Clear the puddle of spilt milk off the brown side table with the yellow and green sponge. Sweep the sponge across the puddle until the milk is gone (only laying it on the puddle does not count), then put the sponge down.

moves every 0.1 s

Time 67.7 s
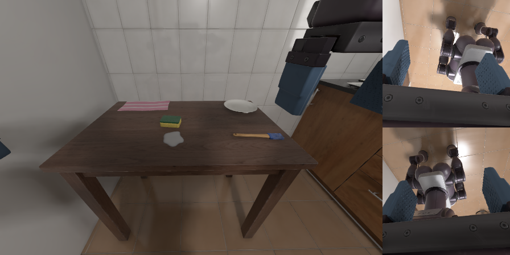C533 R541521288500600500600500501094e625495278 L427531274500600501600500502094e351507241

hold
hold
L500500500
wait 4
L499500500
hold
hold
hold
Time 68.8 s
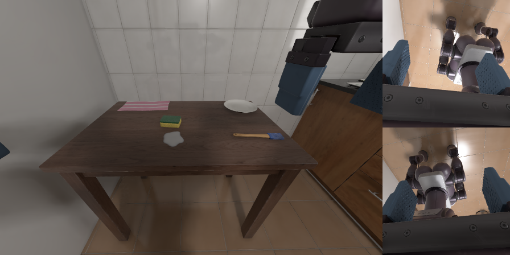C533 R541521288500600500600500501094e625495278 L427531274500600501600500502094e351507240

hold
L500500500500499500500
hold
Le499502502
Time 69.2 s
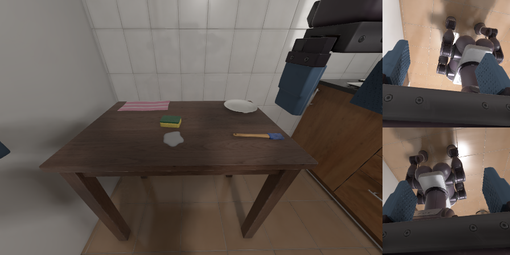C533 R541521288500600500600500501094e625495278 L427531274500600501600500503094e351507240

L499500500
hold
Le500499499
L500499499e500498499
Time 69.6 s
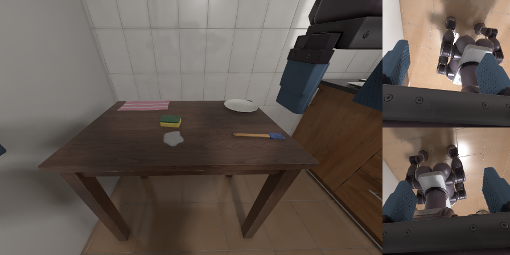C533 R541521287500600500600500501094e625495278 L427531274500600501600500503094e351507240

Le499499499
Le499500500
Le499501500
Le499501500
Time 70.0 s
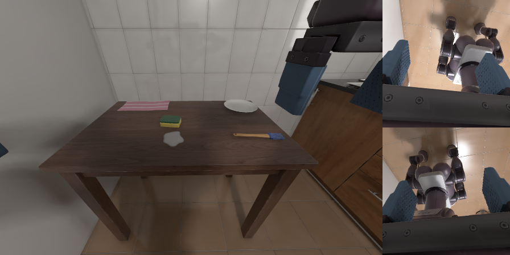C533 R541521288500600500600500501094e625495278 L427531274500600501600500503094e351507240

Le499501500
L499500500e499501500
Le499501500
L500500499e499501501
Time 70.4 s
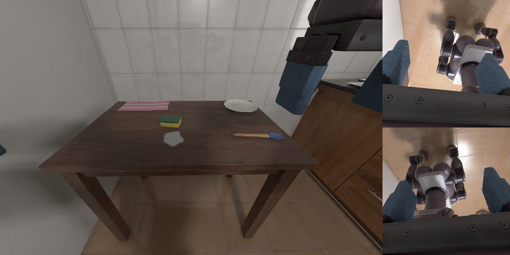C533 R541521287500600500600500501094e625495278 L427531274500600501600500503094e351508240

L503501504500498500500e502495502
L508503514499495499500
L513504525499490499500
L519507536499486500500
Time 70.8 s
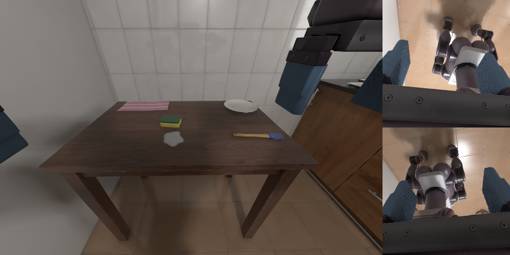C533 R541521288500600500600500501094e625495278 L429532279501600500600499509094e353503243

L523508544500484500500
L525509548500483500500
L525510549501483500500
L525511550501482500500
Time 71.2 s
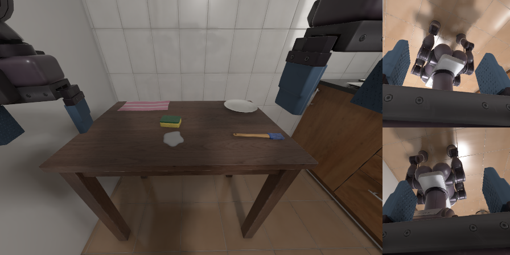C533 R541521288500600500600500501094e625495278 L439535297500600499595500532094e366485252

L525512550501482500500
L524513550500482500500
L523514550500483499500
L522515550501483499500
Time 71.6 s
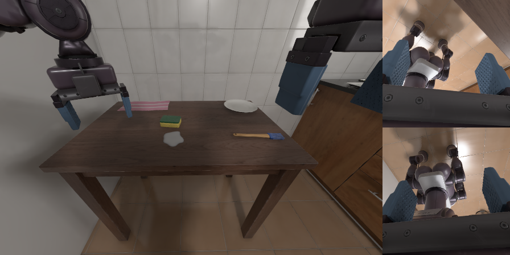C533 R541521288500600500600500501094e625495278 L447539315500600498585501552094e384476264

L521516550501482500500
L521516550501482500500
Re500500500 L520519551500482500500e499587557
L519520552500482499500
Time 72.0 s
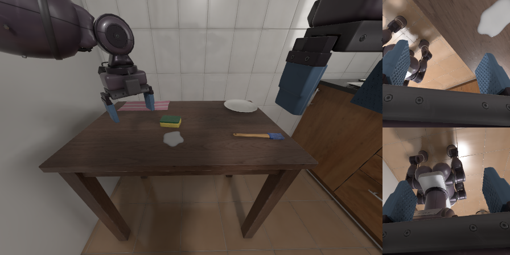C533 R541521288500600500600500501094e625495278 L456545334500600499571501570094e392488281

Re500500500 L519520557501479499500
L518518565501476500500
L520512566500476502500
L529524564495479506500
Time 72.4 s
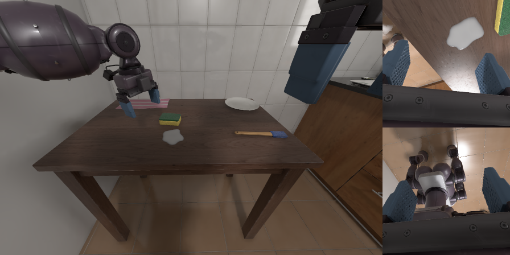C533 R541517285499600500600501501094e625492276 L458547349508599507551489585094e390509289

L539536577491478509500
L545544589488476510500
L552544600487473511500
L557551611484470512500
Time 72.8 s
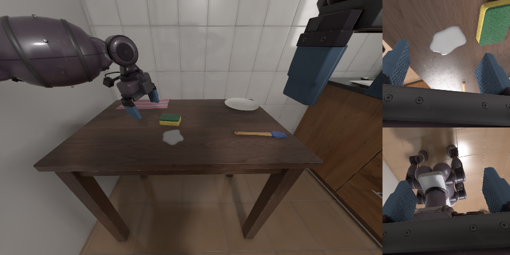C533 R541517286499600500600501501094e625492276 L457551356514598514540481590094e390511289

L563556619482469514500
L565562629481465513500
L566560626478467515500
L569553618
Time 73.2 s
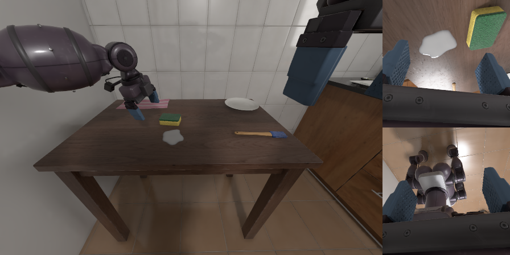C533 R541518286500600500600500501094e625492275 L457554360517597519533476592094e389513289

L569553618
hold
hold
hold
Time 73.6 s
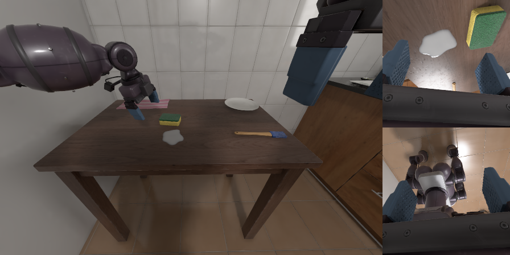C533 R541518286499600500600501501094e625492275 L457554360517597519533476591094e389513289

hold
L568555619
L500500500500500500500
hold
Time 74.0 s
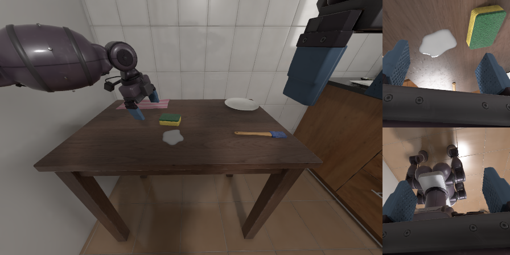C533 R541518286499600500600501501094e625492275 L457554360517597519533476591094e389513289

hold
hold
hold
hold
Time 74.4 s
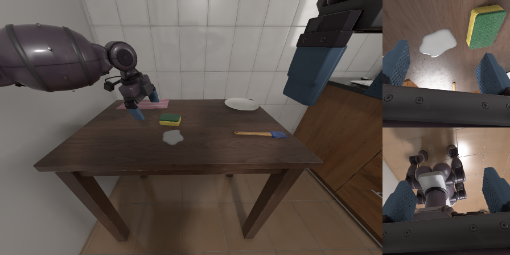C533 R541518286499600500600501501094e625492275 L457553360517597519533476591094e389513289

hold
L499499500
L498498500500500501500
L497497500
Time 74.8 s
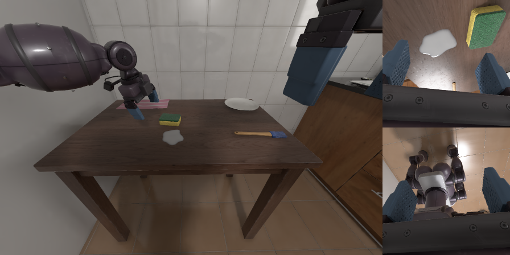C533 R541518286499600500600501501094e625492275 L456553360517597519533476591094e389513289

L496496500501500502500
L494495500501499502500e498493497
L493494500501499502500e498489496
L492492499501499503500
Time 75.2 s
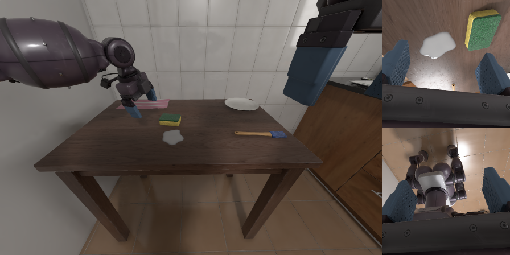C533 R541518286499600500600501501094e625492275 L454551360514597521532476591094e388510288

L491492499502499503500
L490491499502499503500e496491495
L488490499502499504500e497489495
L487487499502499504500e497487494
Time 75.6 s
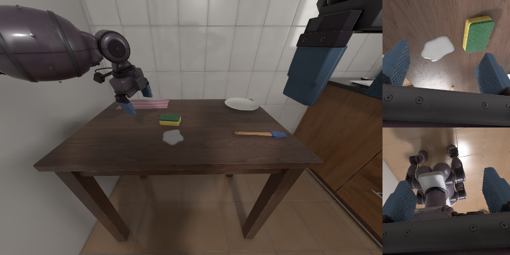C533 R541517286499600500600501501094e625492275 L450547359510597523532475591094e387506286

L486487499502498504500e496485492
L484487498502498504500e495485491
L483486498502498505500e495486491
L481485497502497505500e494486490
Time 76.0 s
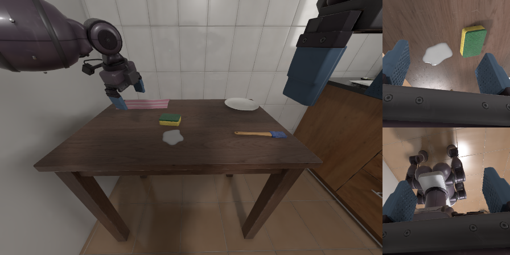C533 R541518286499600500600501501094e625492275 L444542359503596526531474591094e385501283

L480484496502497505500e493486489
L478484496502497504500e492487488
Re500497498 L476484496502496504500e492486486
L475483495502496504500e492484484
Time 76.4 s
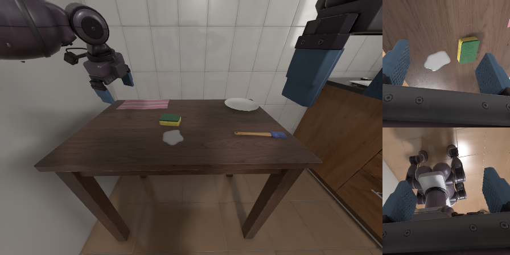C533 R541518286499600500600501501094e625492275 L435536357496596529529473592094e382496278

L475484494502496505500e493485485
L474484494502495504500e490488483
L473483491502495504500e490489483
L471483490502495503500e489490482
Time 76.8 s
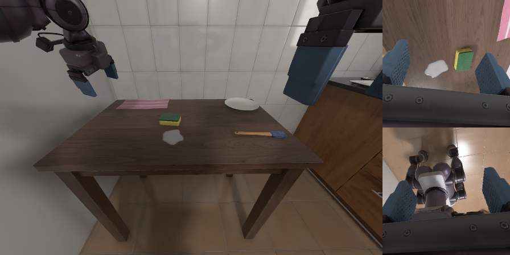C533 R541517286499600500600501501094e625491275 L425529354489594531524472593094e378490271

L471485490501495503500e489490481
L470487489501494503500e488493481
L471487488501494503500e489493481
L470489487501494502500e488495480
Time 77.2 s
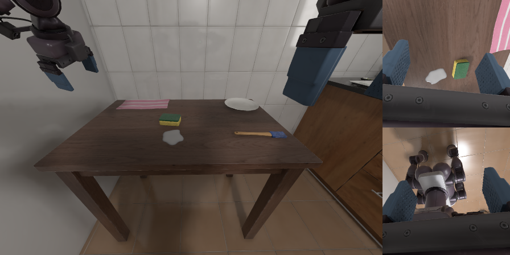C533 R541518286499600500600501501094e625492275 L413524350483593532518471594094e373487264

L471491487501494501500e488496480
L471492485500494500500e487498480
L472493485500494500500e488499481
L473495484500494500500e487502481
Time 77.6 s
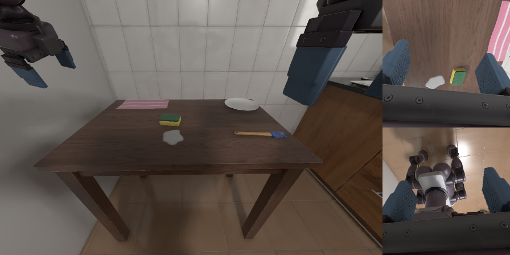C533 R541518286499600500600501501094e625492275 L401521344480593531510470595094e368486255

L475499484499494499500e488503482
L476500485499495498500e488505483
L478501485499495498500e488507484
L480504485499496498500e488508485
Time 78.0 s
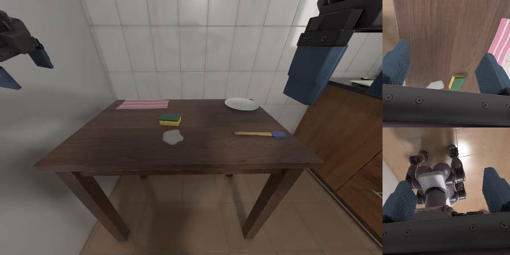C533 R541517286499600500600501501094e625492275 L392521338480594529503471596094e363488248

L482507486498496497500e488509486
L485508486498497497500e489511489
L487509487498497497500e490512491
L490511488497498496500e490514492
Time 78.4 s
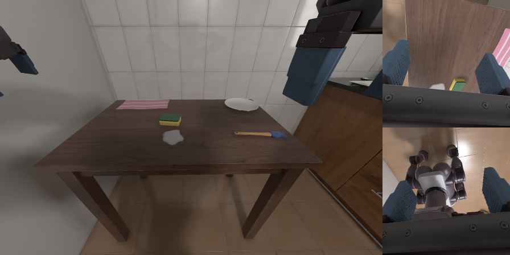C533 R541518286499600500600501501094e625492275 L386524332483595526497474596094e358493243

L492512489497498496500e491514494
L495512490497499496500e491514494
L498513491497500496500e492514495
L501514492497501495500e493515498
